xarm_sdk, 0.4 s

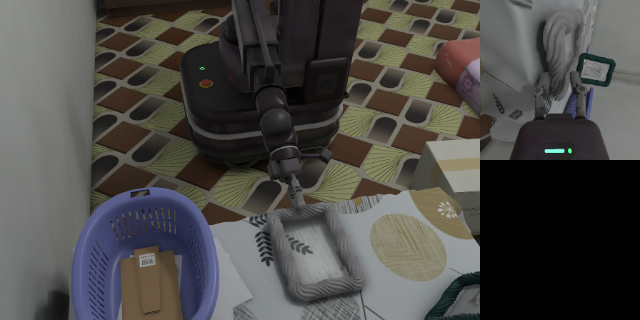R 115 791 31, -2 92 -40, -1 40 92, 31. Camera 366 1378 773, -15 -70 -70, -98 21 0
arm.set_servo_cartesian([114.8, 791.2, 31.1, 113.4, 0.3, -178.8])
arm.set_gripper_position(375)

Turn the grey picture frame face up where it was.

arm.set_servo_cartesian([115.9, 761.5, 34.9, 112.3, 0.0, -178.8])
arm.set_gripper_position(848)
